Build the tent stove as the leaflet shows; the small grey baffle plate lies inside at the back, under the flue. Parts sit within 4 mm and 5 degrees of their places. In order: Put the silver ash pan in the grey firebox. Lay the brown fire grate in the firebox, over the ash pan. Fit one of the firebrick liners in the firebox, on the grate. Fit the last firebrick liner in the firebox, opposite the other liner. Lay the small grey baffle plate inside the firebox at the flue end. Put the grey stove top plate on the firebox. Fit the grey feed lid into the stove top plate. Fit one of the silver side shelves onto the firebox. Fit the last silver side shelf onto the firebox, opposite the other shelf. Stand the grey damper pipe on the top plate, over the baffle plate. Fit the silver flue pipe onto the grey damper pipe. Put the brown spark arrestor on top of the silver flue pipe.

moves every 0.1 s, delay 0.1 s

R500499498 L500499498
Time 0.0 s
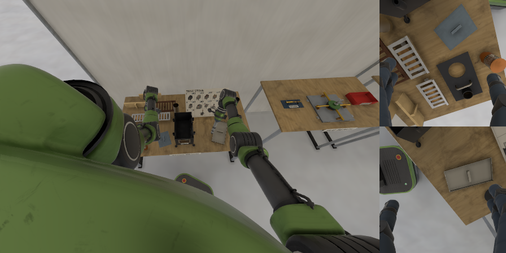C563 R547701358500600500546500589126t500425646i512574647m488574647e554621291 L427719382500600500454500411126t500575645i512426647m488426647e448643314 E527563

B502500502
B508500508
L501499499 B516500517
B524501526
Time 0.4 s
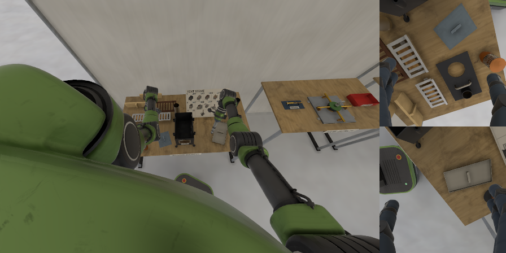C563 R547701359500600500546500589126t500425646i512574647m488574647e555621291 L427719383501600500454500411126t500575645i512426647m488426647e449643315 E527563

B532502533
B539502540
R501500500 B544502546
L500499499 B548503551
